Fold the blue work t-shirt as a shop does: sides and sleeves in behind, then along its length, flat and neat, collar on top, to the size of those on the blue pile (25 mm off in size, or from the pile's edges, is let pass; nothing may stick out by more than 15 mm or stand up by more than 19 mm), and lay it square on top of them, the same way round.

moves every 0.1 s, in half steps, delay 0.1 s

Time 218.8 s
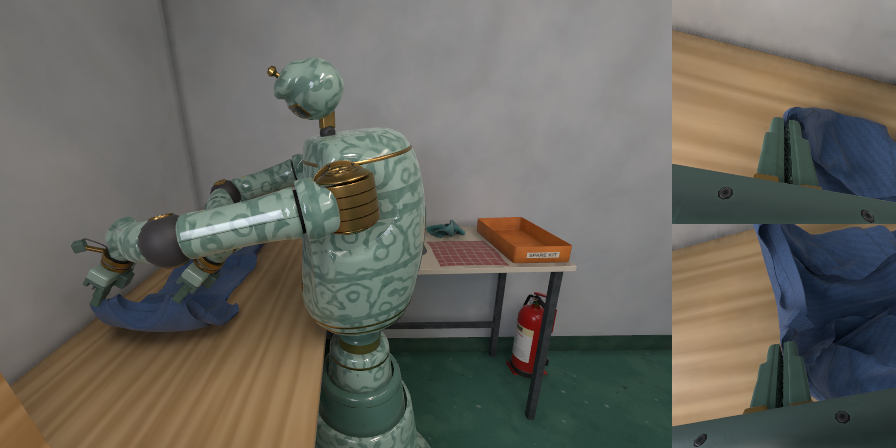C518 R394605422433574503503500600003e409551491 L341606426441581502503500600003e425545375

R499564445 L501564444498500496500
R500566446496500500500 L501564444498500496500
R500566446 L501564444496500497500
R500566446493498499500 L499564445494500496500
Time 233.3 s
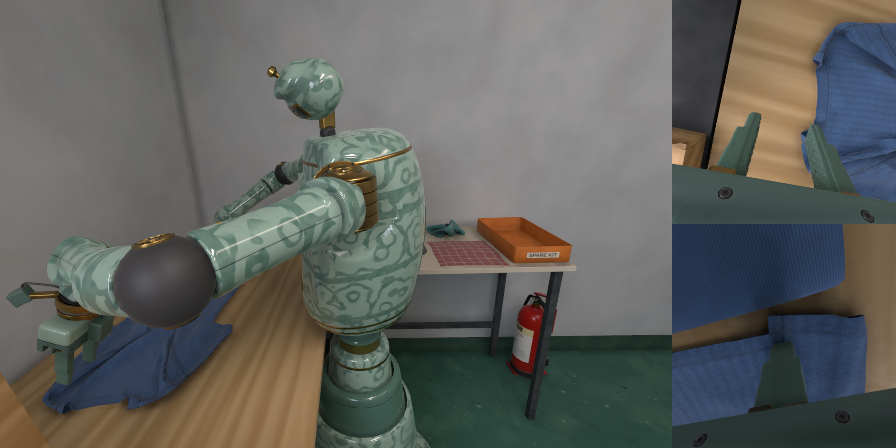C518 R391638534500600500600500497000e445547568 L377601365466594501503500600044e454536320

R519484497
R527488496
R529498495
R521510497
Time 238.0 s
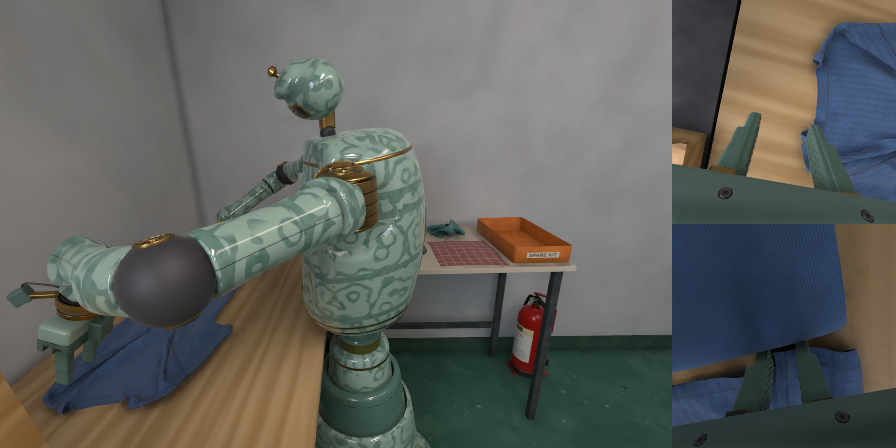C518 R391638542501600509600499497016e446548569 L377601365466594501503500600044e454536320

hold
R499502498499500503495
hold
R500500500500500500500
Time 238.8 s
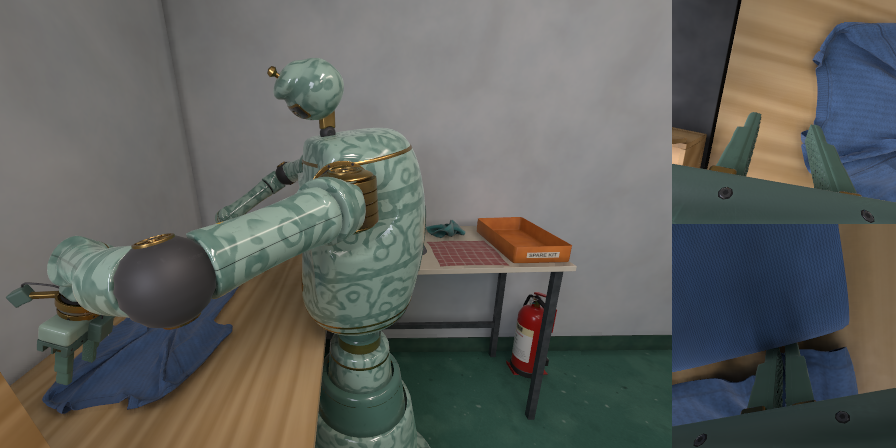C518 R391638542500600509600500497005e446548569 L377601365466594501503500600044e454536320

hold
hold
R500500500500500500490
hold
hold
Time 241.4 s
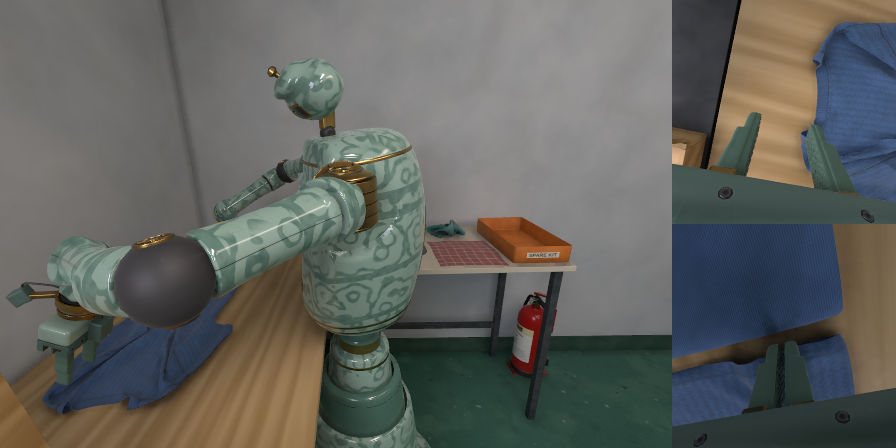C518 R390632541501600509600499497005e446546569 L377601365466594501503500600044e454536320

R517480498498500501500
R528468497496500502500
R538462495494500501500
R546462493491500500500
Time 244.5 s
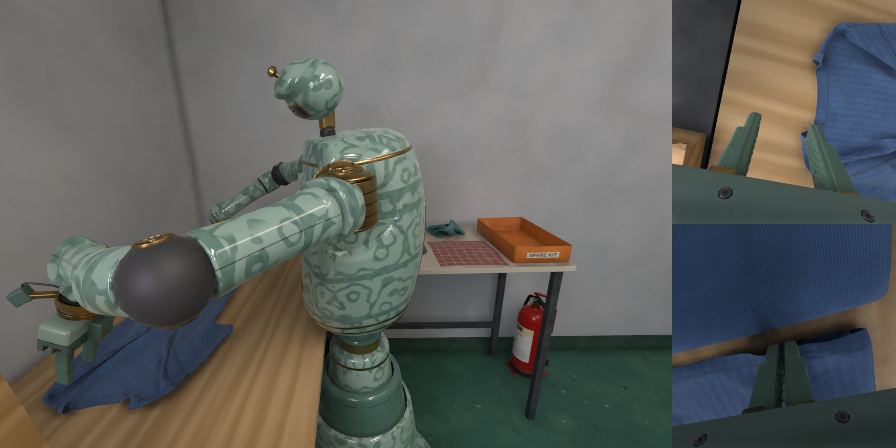C518 R383636539500600500600500497005e442548566 L377601365466594501503500600044e454536320

hold
hold
R497490504503500501500
R493482508504500500500
R494484510506500499500
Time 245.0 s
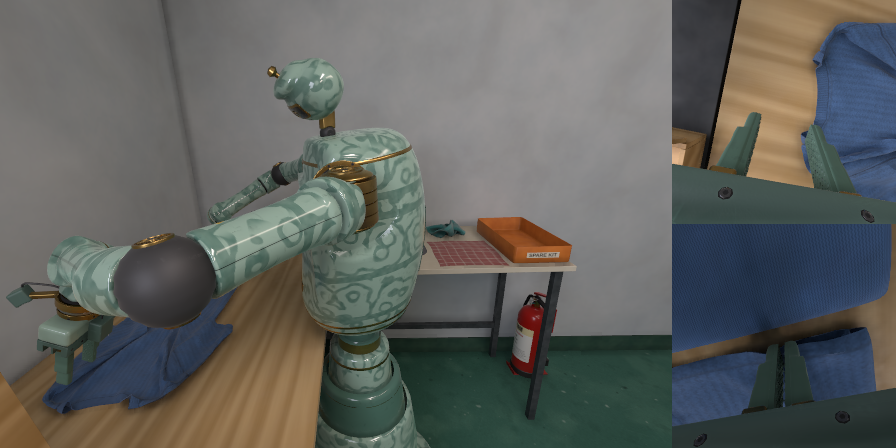C518 R383635539500600501600500497005e442548566 L377601365466594501503500600044e454536320

R496494511506502499500
R501506511507500501500
R501514511507500501500
R501512506
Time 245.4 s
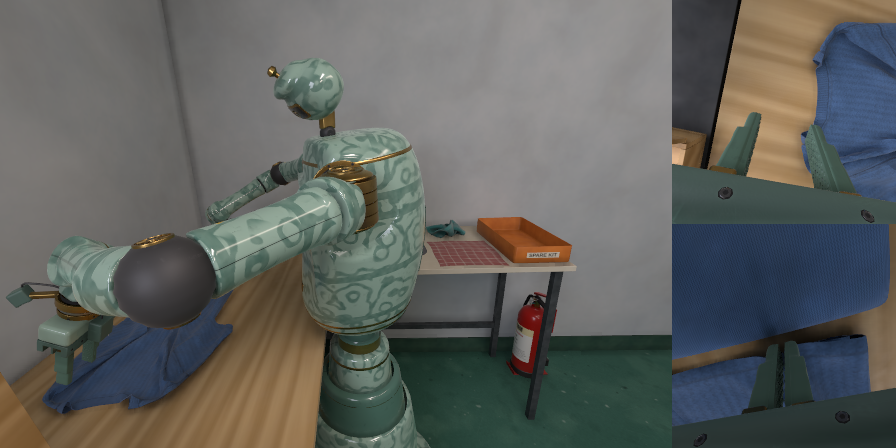C518 R382634541500600506600500497005e441547566 L377601365466594501503500600044e454536320

hold
hold
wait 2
R498502496498500501510
R493506495496500500524
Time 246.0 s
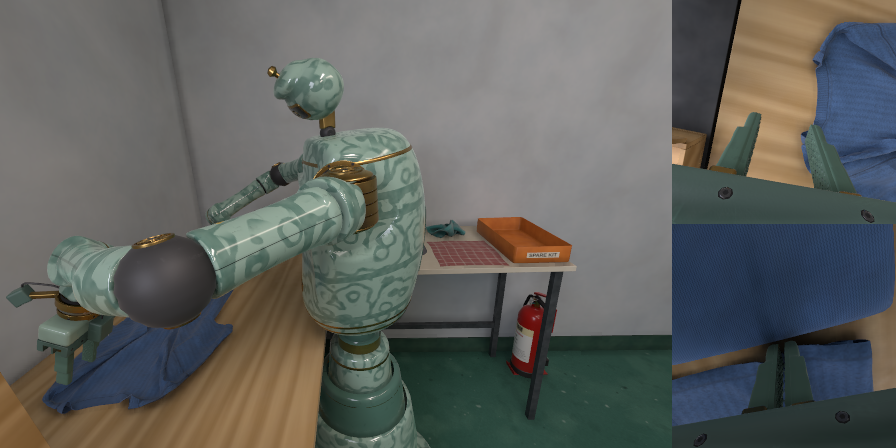C518 R382636542500600507600500497005e441548565 L377601365466594501503500600044e454536320

R488504495
R483500497498500501504
R470498497
R459494498
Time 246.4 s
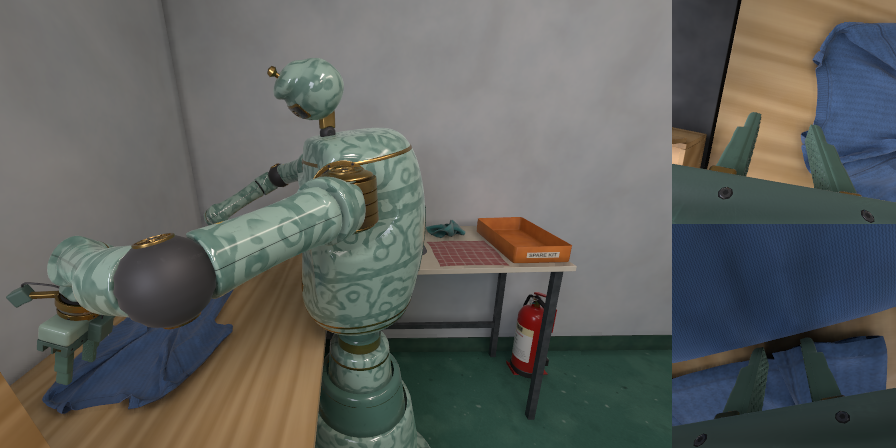C518 R380636541500600505600500497032e439549564 L377601365466594501503500600044e454536320

R462478499
R472462498
R487462497501496502500
R498470496499490503505
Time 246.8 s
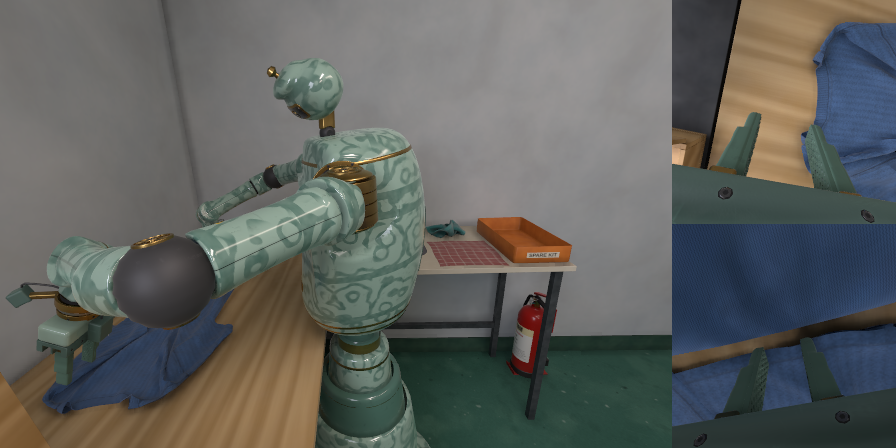C518 R372633541500600505600500497032e435549561 L377601365466594501503500600044e454536320

R502468495497484504500
R505458493496478504500
R505450488496470506500
R506448486497466508503
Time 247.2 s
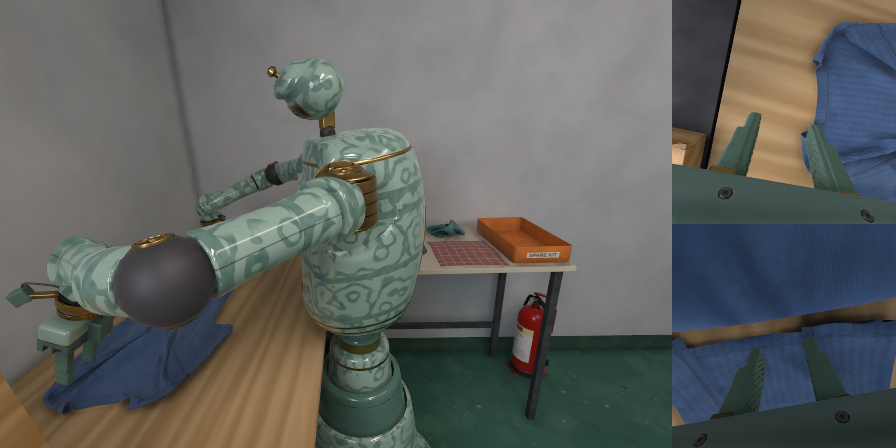C518 R372625539497600503600503507037e437546563 L377601365466594501503500600044e454536320

R507454483499464507500
R508460485502462504500
R507464483504462503500
R506464481504462503500e505480506
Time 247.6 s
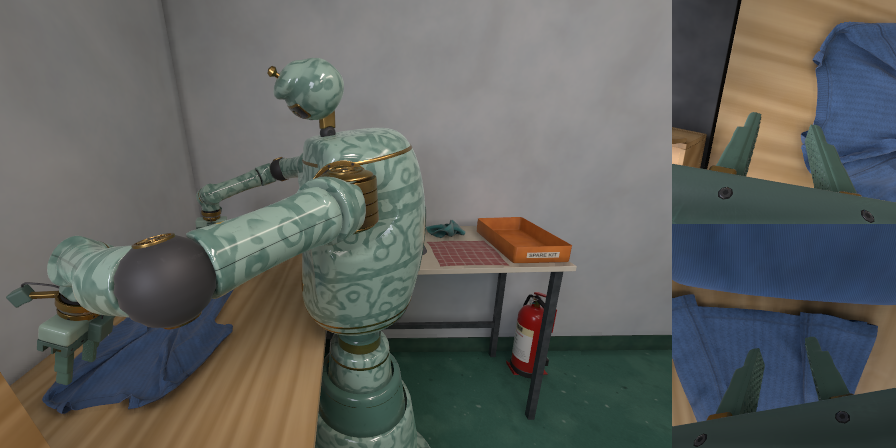C518 R373616536492600501594507533040e441543566 L377601365466594501503500600044e454536320

R508466480504462504500e502484504
R506468481504462504503
R508472480504462504500
R508472480505464502500
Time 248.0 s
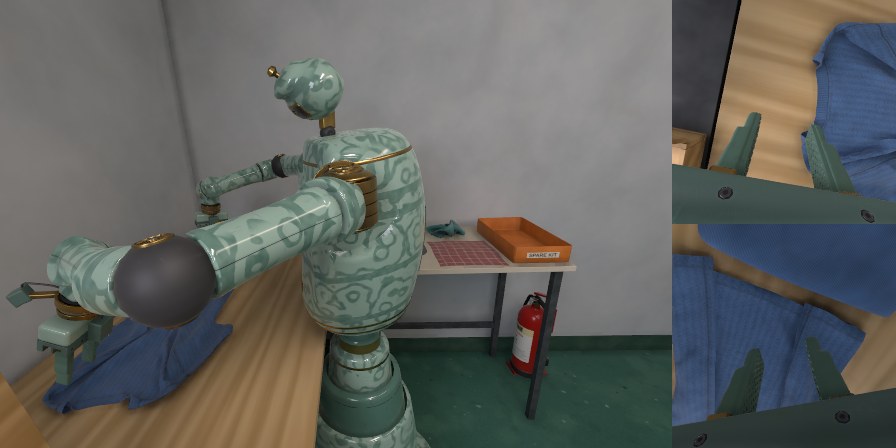C518 R374609532489599502581508558044e442540568 L377601365466594501503500600044e454536320

R507474479505464502500
R506478477504462504500
R506482477504462504500
R507486479504464503500
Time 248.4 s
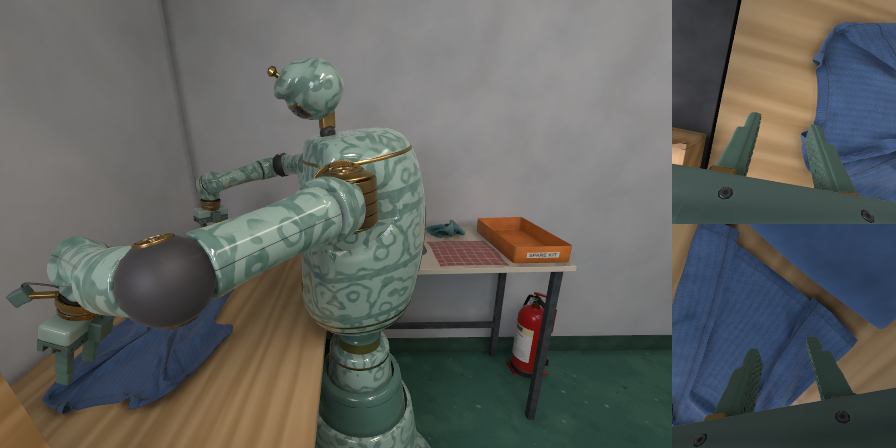C518 R376603528486599502563508578043e443539568 L377601365466594501503500600044e454536320

R505490479504468503500
R506494481504472503500
R505496487504480503500
R505498491503488501500
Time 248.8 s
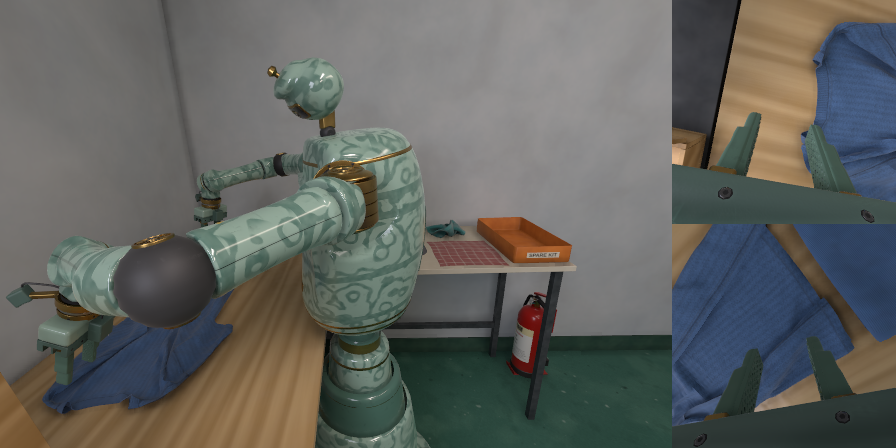C518 R377601524483599501542506590043e443539568 L377601365466594501503500600044e454536320

R503500496500494500500
hold
hold
R500498500
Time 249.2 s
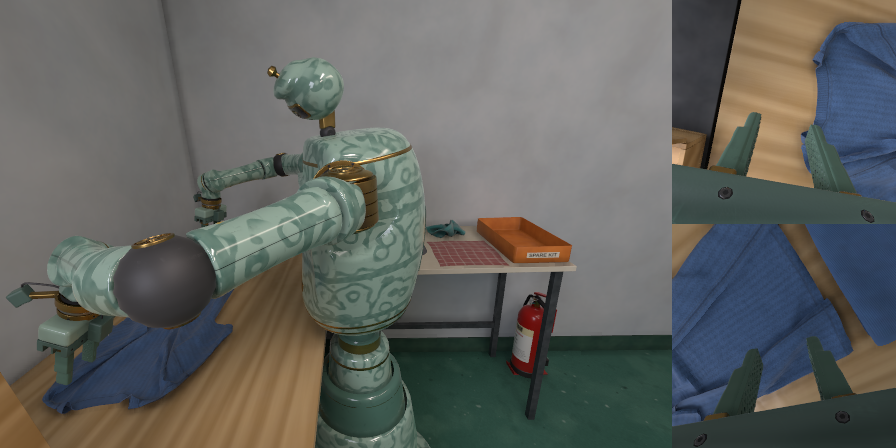C518 R377601523483598501537506593043e443539568 L377601365466594501503500600044e454536320

hold
L502500499
L504500498 B500500498
L506498495500498500500 B500500497
L505498493 B500500496
L506498490500498500500 B500500495
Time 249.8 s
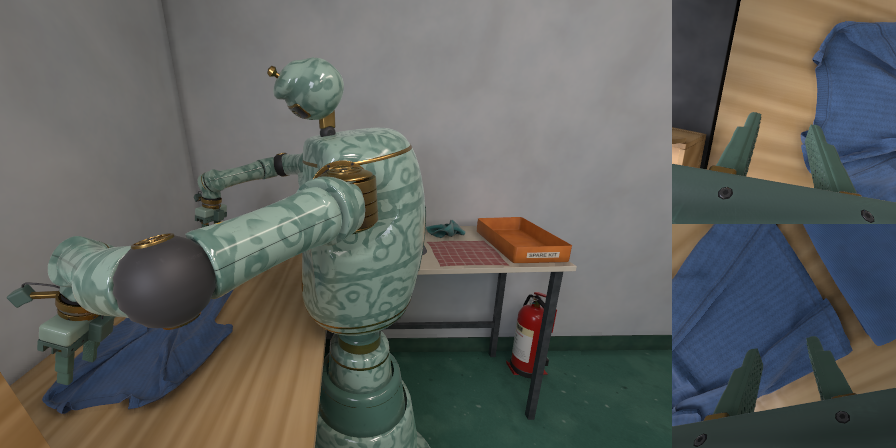C518 R378601523483598501537506593043e443539568 L378601365466594501503500600044e454536320

L507500488500498500500 B500500494
L509500487500496500500 B500500493
L512500483500496500500 B500499492
L514498482500496500500 B500499490
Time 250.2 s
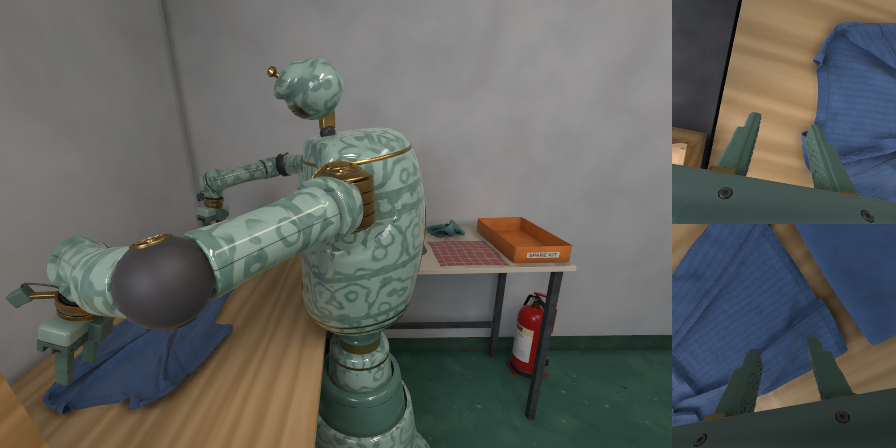C518 R379601525483598501539506592043e445539569 L378601365466594501503500600044e454536320

L514498482500496500500 B500499489
L514498479500496500500 B500500488
L516500474500494500500 B500500488
L518500473500494500500 B500500487
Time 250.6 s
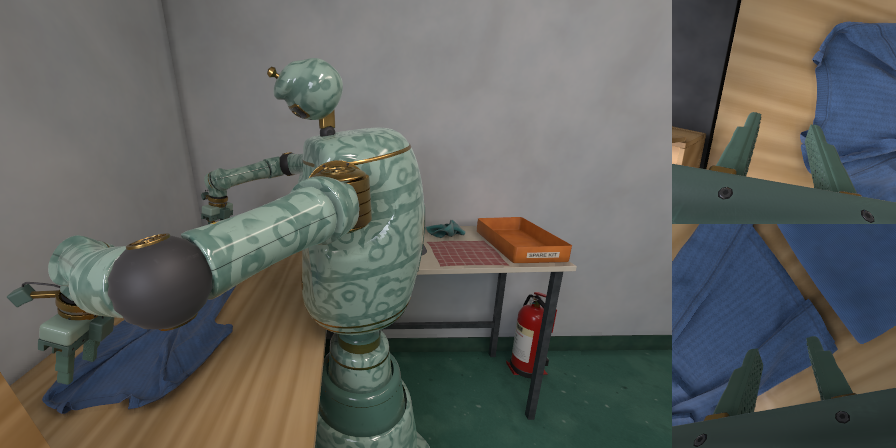C518 R381601530483598501542506591043e449539572 L378601365466594501503500600044e453536319

L518500473500494500500 B500499485
L520498472500494500500 B500499484
L520498472500494500500 B500499483
L522498467500494500500 B500500483
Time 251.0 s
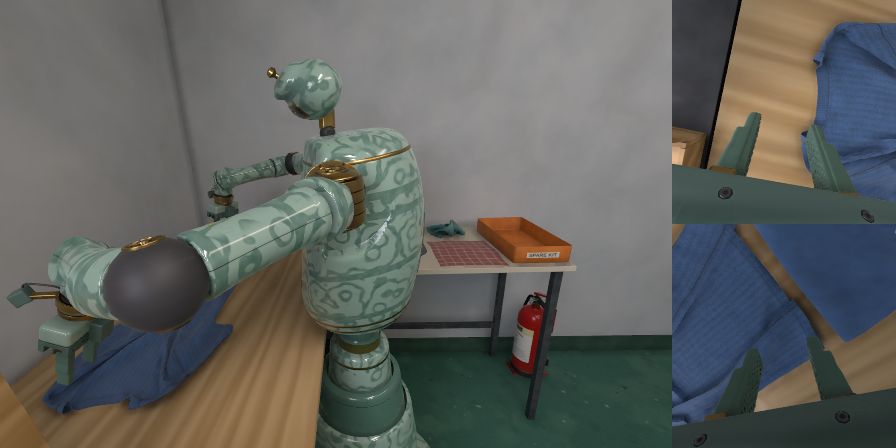C518 R385601535483598502545506589043e454539574 L378601365466594501503500600044e453536319

L523500464500492500500 B500500482
L524500463500492500500 B500499481
L524500463500492500500 B500499480
L524498463500492500500 B500499480
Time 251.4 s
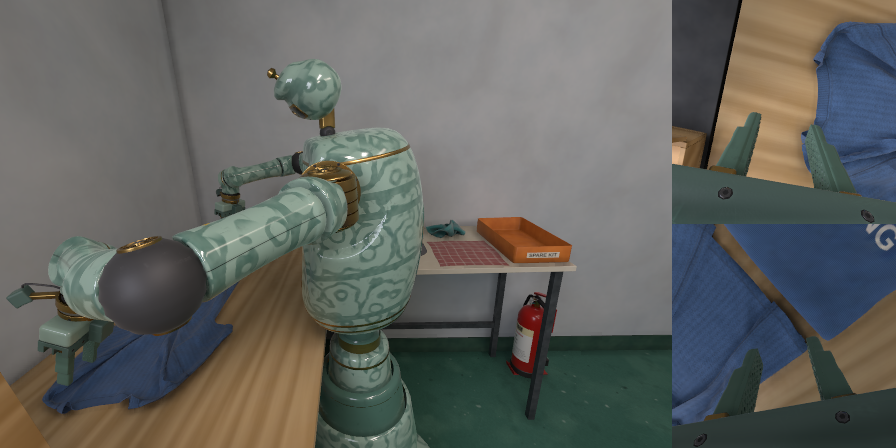C518 R390601541483598503550506586043e461539577 L378601364466594501503500600044e452536318

L525498461500492500500 B501499479
L529500459500492500500 B501499478
L529500459500490500500 B500499477
L528500457500490500500 B500499477
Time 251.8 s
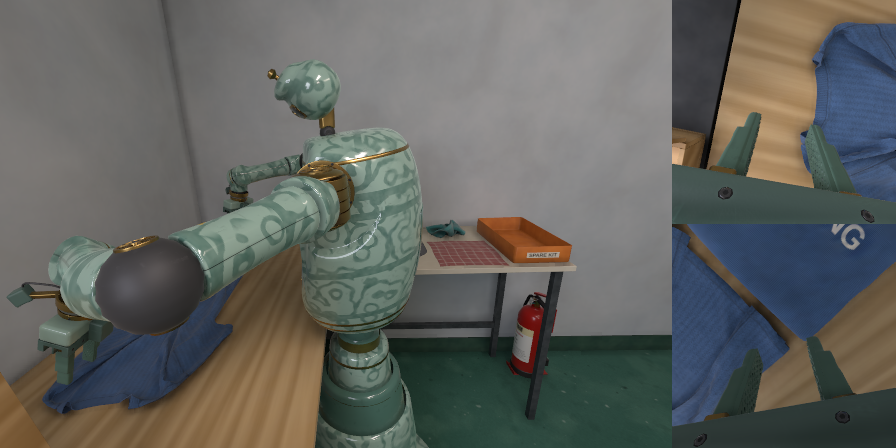C518 R396601549483598504555506583043e469539580 L378601365465594501503500600044e452536317

L530498456499490498500 B500499477
L532500455499490498500 B500499476
L531500454500490500500 B500499475
L531500454500490500500 B500499475
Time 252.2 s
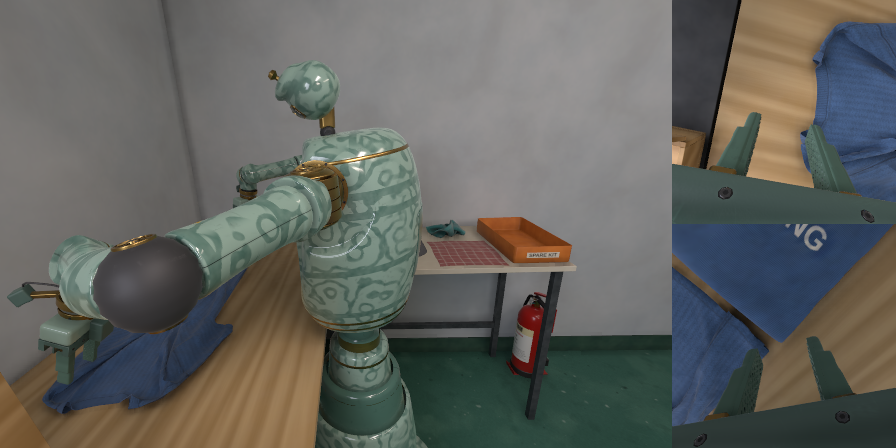C518 R403601557483598505561506579043e478539583 L378601365466594501502500600044e452535317

L531500454500490500500 B500499475
L532500453500490500500 B500499474
L532498453500490500500 B500499474
L532498453500490500500 B500499474
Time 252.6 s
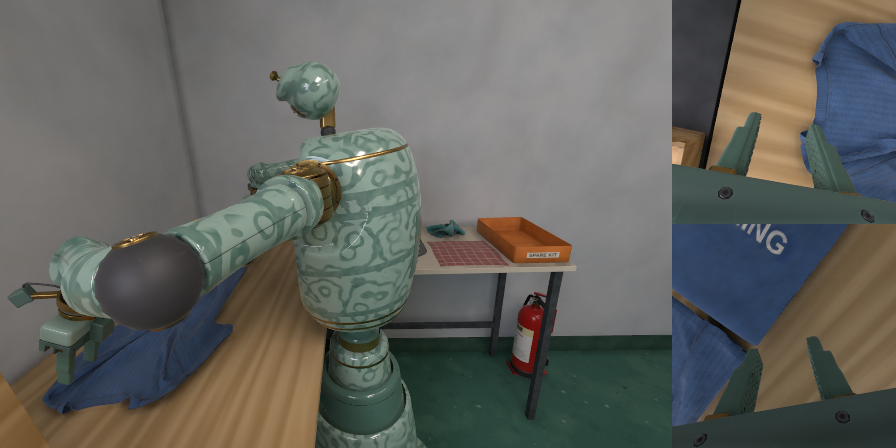C518 R412601565484598506566506575043e489539585 L378601365466594501503500600044e452535318

L532500453500490500500 B500499474
L532500451500490500500 B500499474
L532500451499490498500 B500499474
L532500453499488498500e548498485 B500499474
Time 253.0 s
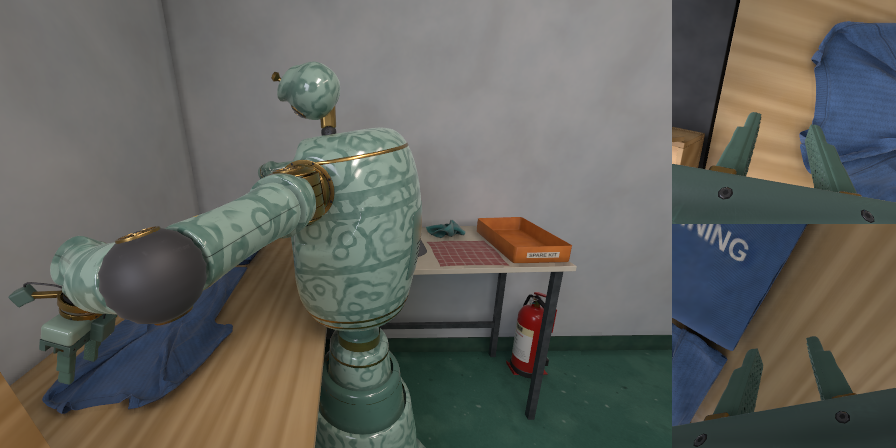C518 R421601572484598508572506569043e499539586 L378601365465594502503499600044e453534319

L532500453500488500500e549500487 B500499474
L532498451500490500500e553506485 B500499474
L532498453500490500500e554504487 B500499474
L532500453500490500500e551498490 B500499474
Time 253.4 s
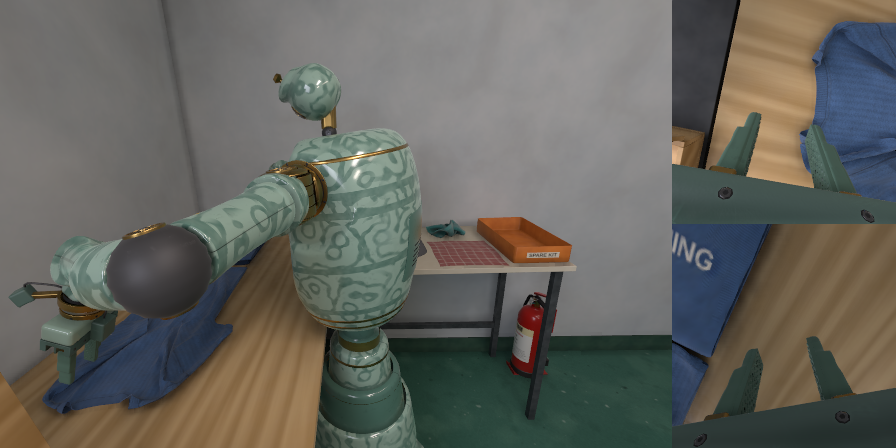C518 R431601579485598509577506564043e510539587 L378601365466594501503500600044e454534320

L532502453500490500500e549496491 B500500475
L531500454499490498500 B501500475
L529498455500490500500 B501499475
L529500455500490500500 B500499475
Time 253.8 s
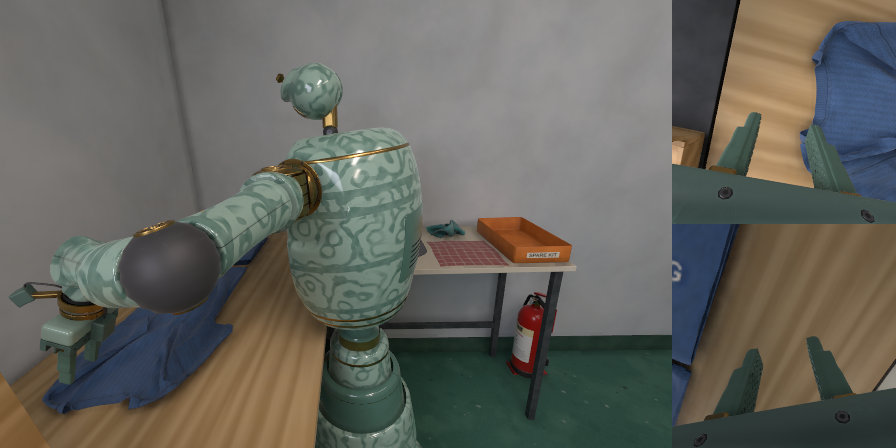C518 R441601584486598510581506558043e520539587 L378601365466594501503500600044e455533322

L530500456500490500500 B500499476
L530498456500490500500 B500499477
L527500455500492500500 B500499478
L526500458498492501500e545498496 B500499478
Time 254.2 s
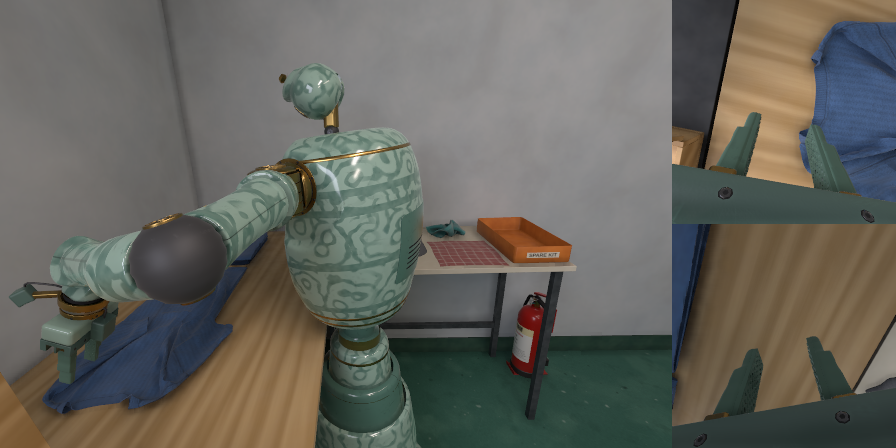C518 R451601589486598511585506552043e530539586 L378601365466594501503499600044e456532325

L527500460500492500500e541500498 B500499478
L526498463500490500500e539498498 B500499479
L526500463499492498500e539500498 B500499480
L524500463499492498500 B500499481
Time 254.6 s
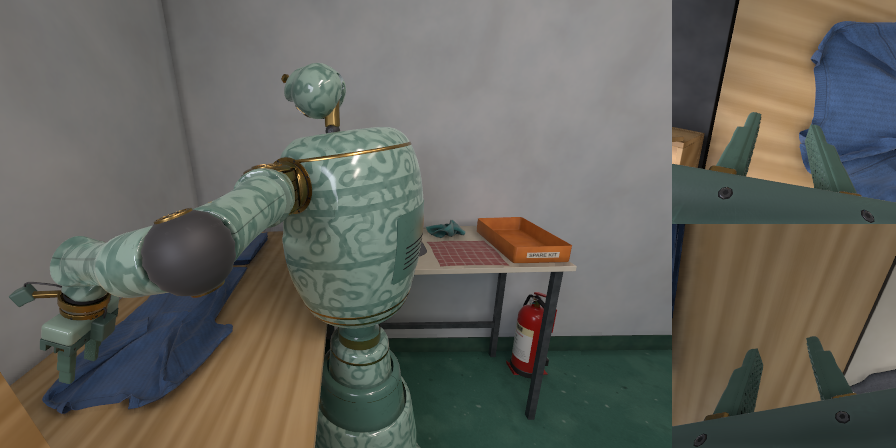C518 R460601593487598512588506546043e539539585 L378601365466594501503500600044e458531327

L521498465500492500500 B500499481
L522498467500492500500 B500500482
L521500470500494500500 B500500483
L519500471500494500500 B500500484
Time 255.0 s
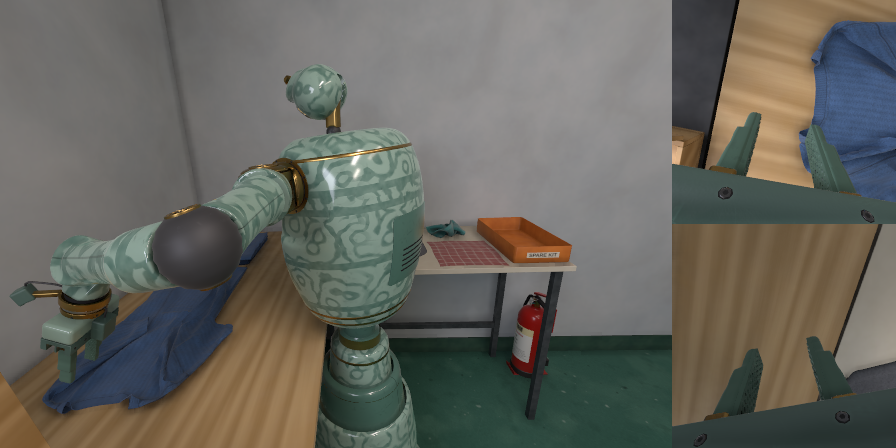C518 R468601596488598512591506541043e547539583 L378601365466594501503500600044e459531330

L517500471500494500500 B500499485
L518500473500494500500 B500499486
L517500476500494500500 B500499487
L514500478 B500500488
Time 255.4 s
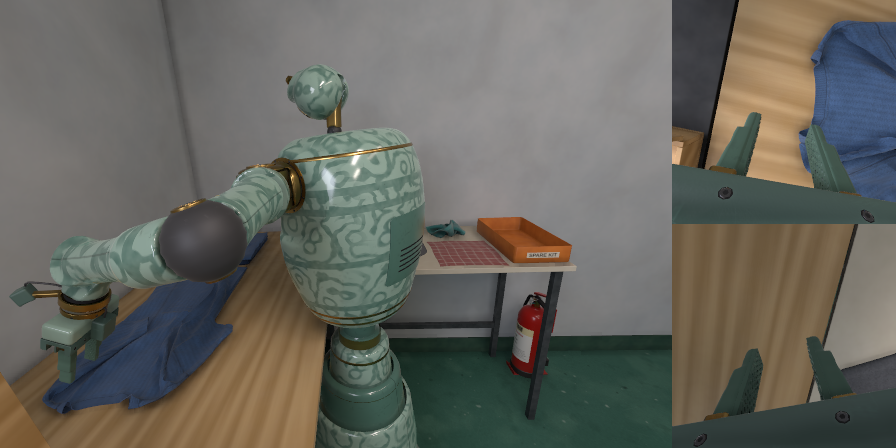C518 R475601597488598513593506537043e553539581 L378601365466594501503500600044e460530333

L513500480500496500500 B500500489
L513500480500496500500e521504501 B500500490
L512500483500496500500 B501499491
L509498487 B501499493
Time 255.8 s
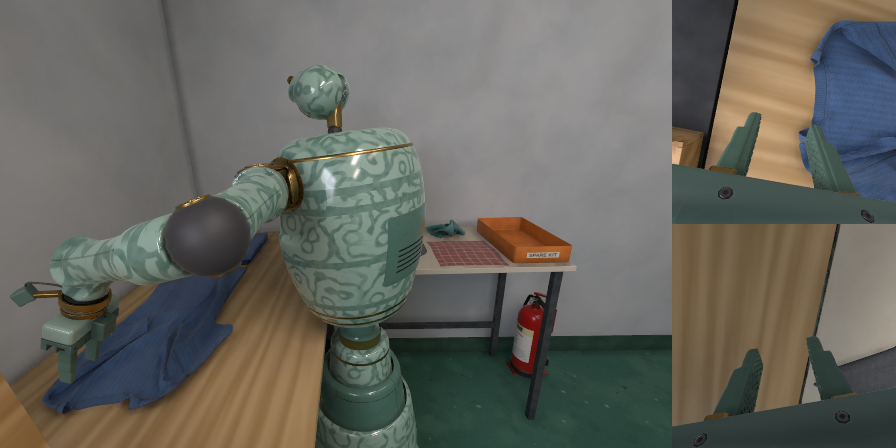C518 R480601598489598513594506534043e557539580 L378601365466594501503500600044e461530334

L507498488500498500500 B500500494
L505500488500498500500 B499500495
L506500490500498500500 B500500495
L504500496 B500500497
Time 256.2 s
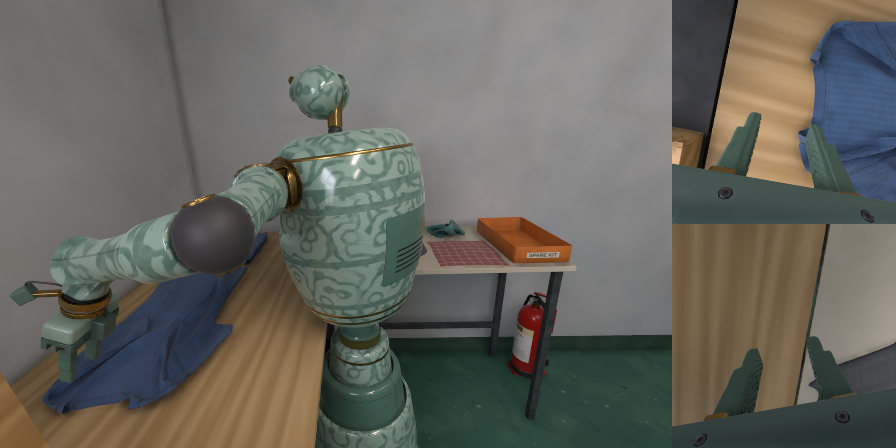C518 R483601599489598513594506532043e560539579 L377601365466594502503500600044e461530335

L502498499 B500500498
L501500497
L501500497500498500500
hold
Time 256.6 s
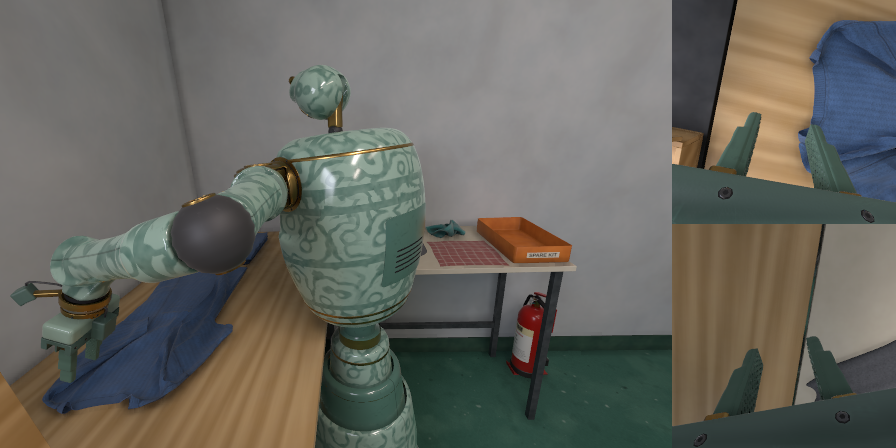C518 R484601599489598514595506532043e561539579 L378601365466594502504500600044e461530336

hold
hold
hold
L497502508499504498500
L495506521498508496500
